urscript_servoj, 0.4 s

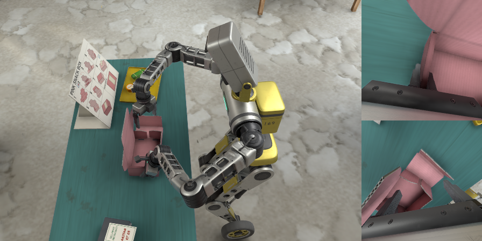R joints 85 36 -83 96 90 -88 104, 465 -118 125, 0 12 -99, -70 -71 -9, 108. L joints 84 37 -108 107 -131 62 -102, 498 124 21, 48 -6 -87, -11 -99 0, 9. Torso joints 378. Base. Camera 386 942 1422, -5 -62 -78, -100 10 -1
servoj([1.4835, 0.6277, -1.4555, 1.6723, 1.5677, -1.5354, 1.8162]) # right
rq_move(6) # right
servoj([1.4678, 0.6532, -1.8810, 1.8663, -2.2928, 1.0770, -1.7819]) # left
rq_move(234) # left
set_torso([0.378])
set_base([0.000, 0.000, 0.0000])

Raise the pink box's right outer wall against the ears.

servoj([1.4627, 0.7347, -1.4416, 1.6996, 1.5855, -1.4690, 1.2163]) # right
servoj([1.4563, 0.6542, -1.8872, 1.8701, -2.3325, 1.0748, -1.7560]) # left
rq_move(239) # left
set_torso([0.375])
